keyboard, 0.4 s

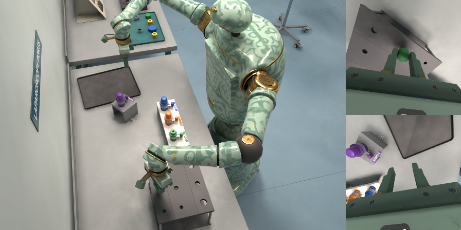R -231 1022 1207, 0 100 -1, -19 1 98, 40. L -52 1074 559, 0 100 -1, -58 1 81, 27. Base. Camera 1254, 0 76 65, 100 0 0

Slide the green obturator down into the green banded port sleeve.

L> r79 s1 x2
